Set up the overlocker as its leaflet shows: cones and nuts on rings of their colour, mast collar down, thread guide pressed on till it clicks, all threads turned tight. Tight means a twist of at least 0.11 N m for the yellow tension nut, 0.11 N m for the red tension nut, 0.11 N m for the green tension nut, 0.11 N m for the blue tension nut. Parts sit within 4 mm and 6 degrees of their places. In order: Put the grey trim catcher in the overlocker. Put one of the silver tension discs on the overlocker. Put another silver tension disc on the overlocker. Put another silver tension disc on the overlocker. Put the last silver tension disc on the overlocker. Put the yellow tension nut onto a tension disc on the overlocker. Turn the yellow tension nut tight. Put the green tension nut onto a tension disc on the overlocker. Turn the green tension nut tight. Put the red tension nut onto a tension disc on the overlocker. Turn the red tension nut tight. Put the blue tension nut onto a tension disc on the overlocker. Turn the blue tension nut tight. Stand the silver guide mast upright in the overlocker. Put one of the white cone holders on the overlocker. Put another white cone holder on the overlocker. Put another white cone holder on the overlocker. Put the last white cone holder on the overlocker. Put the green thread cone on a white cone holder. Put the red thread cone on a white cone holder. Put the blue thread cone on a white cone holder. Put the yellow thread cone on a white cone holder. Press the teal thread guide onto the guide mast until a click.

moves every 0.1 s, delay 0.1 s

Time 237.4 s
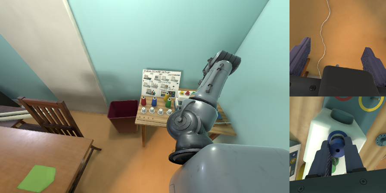C544 R630649417500600500539500408025e587548352 L426700238500600500507500600094e500651186 E414544

R500503500
R500506500
R500506500
R500505500500504500500
R500503500500521500500
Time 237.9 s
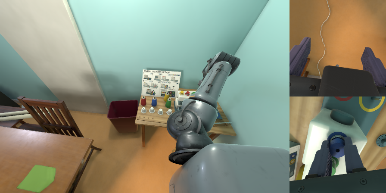C544 R630651417500600500538500408025e588549353 L426700237500600500507500600094e500651186 E414544

R500502500500539500500
R500502500500548500500
R500502500500550500500
R500502500500550500500
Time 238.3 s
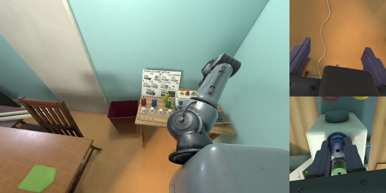C544 R630651417500600500481500402025e590553352 L426700238500600500507500600094e500651186 E414544

R500502501500550500500
R500502501500550500500
R500502501500550500500
R500502501500550500500
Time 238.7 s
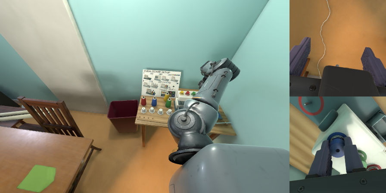C544 R630651417500600500419500442025e592558352 L426700237500600500507500600094e500651186 E414544

R500502501501550500500
R500502501501549500500
R500502501500549500500
R500502501500550500500
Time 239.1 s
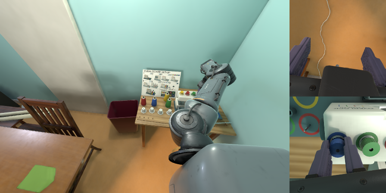C544 R630651417500600500401500513025e592565353 L426700238500600500507500600094e500651186 E414544

R500502501500547500511e500505502
R500502500500529500500
R500502500500510500500
hold
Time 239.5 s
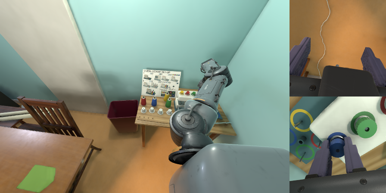C544 R629651417500600500421500562025e592566353 L426699238500600500507500600094e500651186 E414544

hold
hold
hold
hold
R500500500500479500500
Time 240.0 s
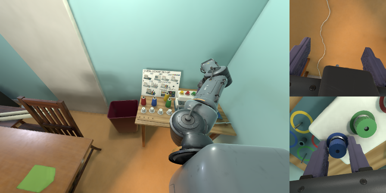C544 R629651417500600500422500562036e592566353 L426699238500600500507500600094e500651186 E414544

R500500500500457500500
R500500500500450500500
R500500500501449500500
R500500500501449500500
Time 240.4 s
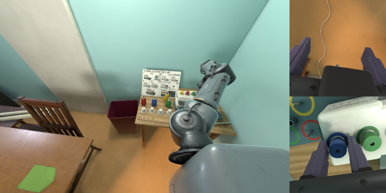C544 R629651417500600500400500496036e593560352 L426699238500600500507500600094e500651186 E414544

R500500500500450500500
R500500500500450500500
R500500500500449500500
R500500500500450500500
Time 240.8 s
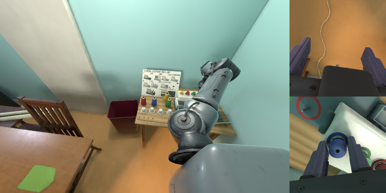C544 R630651417500600500432500427036e591555351 L426699238500600500507500600094e500651186 E414544

R500500500500450500500
R500500500500450500500
R500500500500450500500
R500500501501449500500
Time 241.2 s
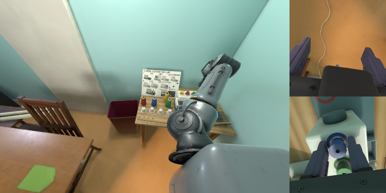C544 R629651417500600499503499400036e589551353 L426699238500600500507500600094e500651186 E414544

R500500501501450500500
R500500500500450500500
R500500500500450500500e497497501
R500499500500450500500
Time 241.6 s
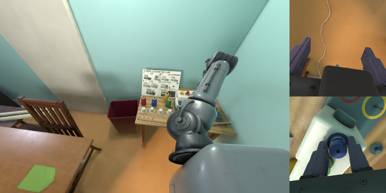C544 R629651417500600500572500431036e586548354 L426699238500600500507500600094e500651186 E414544

R500500500500450500500e500499499
R500500500500450500500e503501498
R500500500500449500500
R500500500500449500500e499499500
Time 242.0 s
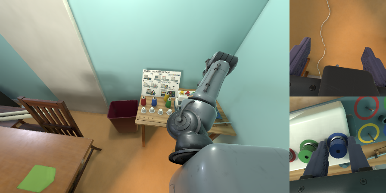C544 R630651417500600500600500501036e586548354 L426700237500600500507500600094e500651186 E414544

R500500500500450500500e502501498
R501500500500450501500
R500500500500449500500e500500500
R500500500500449500500
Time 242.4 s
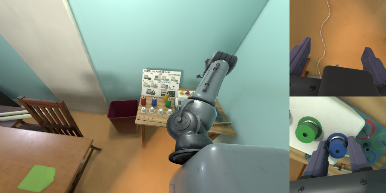C544 R630651417500600500571500571036e586548354 L426699237500600500507500600094e500651186 E414544

R500500500500453500500e500500501
R500500499500471500500
R500500500500490500500
hold
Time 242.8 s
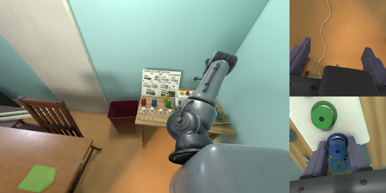C544 R630652417500600500532500595036e586548354 L426700237500600500507500600094e500651186 E414544

R500500500500500500464
hold
hold
hold
hold
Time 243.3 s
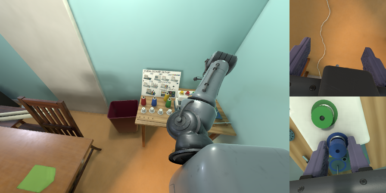C544 R630652417500600500532500595028e586548354 L426700238500600500507500600094e500651186 E414544

hold
R500500500500504500500
R500500500500523500500
R500500501500544500500
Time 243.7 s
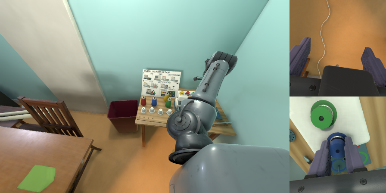C544 R630652417500600500546500589027e586548354 L426700238500600500507500600094e500651186 E414544

R500500501500552500500
R500500501500553500500
R500499501500554500500
R500499501500554500500e509513496
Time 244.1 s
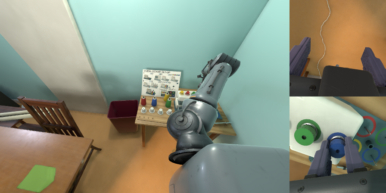C544 R630652417500600500596500528027e589551352 L426700237500600500507500600094e500651186 E414544

R500499501500554500500
R500499501500554500500
R500499501500554500500
R500499501500554500500
